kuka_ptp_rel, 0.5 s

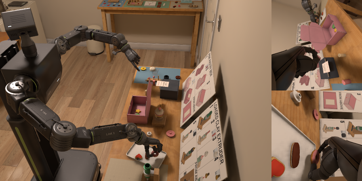R joints 77 36 -100 73 40 -36 17, 686 -221 34, 34 -40 -85, 77 64 0, 19, tips 13 17 91, 14 61 92, 5 37 56, -9 35 50, -18 34 45. L joints 27 81 -27 112 89 -40 -55, 527 348 185, 57 18 -80, -39 92 -7, 0, tips 28 -66 79, 25 -92 102, 4 -34 54, -8 -31 50, -18 -32 45. Torso joints 700. Base. Camera 737 -993 1029, -14 78 -61, 99 14 -4

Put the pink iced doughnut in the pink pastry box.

R: PTP_REL {A1 2.30, A2 1.53, A3 -1.63, A4 10.06, A5 -0.49, A6 -0.97, A7 -1.00}
R: GRIP(15.6)
L: PTP_REL {A1 0.15, A2 0.08, A3 0.10, A4 0.04, A5 0.15, A6 -0.19, A7 0.03}
SET_torso({t1 -1.7})
